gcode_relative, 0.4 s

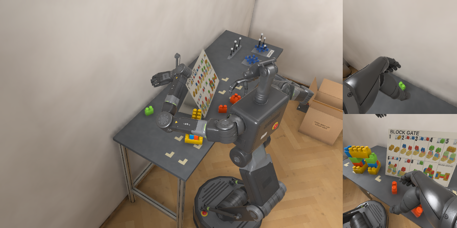R 294 -288 151, -23 53 -82, 91 41 0, 80, tips 15 -1 125, 21 94 126, 4 94 126, -12 95 122, -28 96 107. L 594 128 331, 53 -30 -80, -52 -85 -3, 80, tips 16 1 125, 21 -94 126, 4 -94 126, -13 -95 121, -27 -92 108. Base. Camera -513 1081 1540, 51 -48 -72, -68 -73 0

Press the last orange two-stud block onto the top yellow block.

T1 G91 G1 X0.2 Y0.3 Z0.0 A0.0 B0.0 C0.0 S80.5
T2 G91 G1 X-0.3 Y0.3 Z-0.1
M100 (base) 38.5 -35.2 0.6
